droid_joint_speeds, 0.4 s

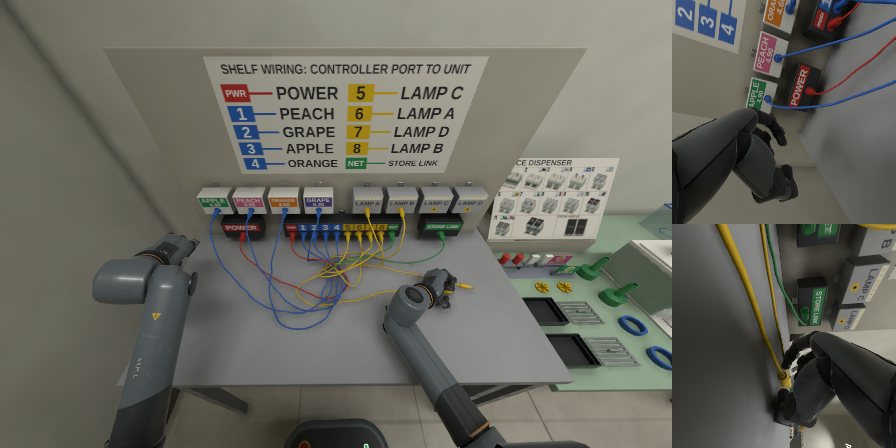R joints -10 14 -24 99 -60 -79 40, 458 -345 7, -8 -76 -64, 92 -30 24, 15, tips 15 25 107, 26 69 109, 6 44 75, -13 40 66. L joints -11 14 4 131 -3 -66 -21, 496 402 141, 29 52 -81, -95 25 -18, 16, tips 17 -24 108, 26 -68 109, 6 -44 75, -13 -40 66. Torso joints 703. Base. Camera 131 -1 622, 72 -2 -70, -3 -100 0

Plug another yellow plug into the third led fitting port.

[0.00, 0.00, 0.00, 0.00, 0.00, 0.00, 0.00, 0.91, -0.006, 0.012, 0.000, -0.003, -0.013, 0.000, 0.000, 0.000, 0.000, 0.000, 0.000, 0.000, 0.00, 0.00, 0.00, 0.00, 0.00, 0.00, 0.00, 0.84, 0.000, 0.000, 0.000, 0.000, 0.000, 0.000, 0.000, 0.000, 0.000, 0.000, 0.000, 0.000, 0.000, 0.000, 0.000, 0.000]
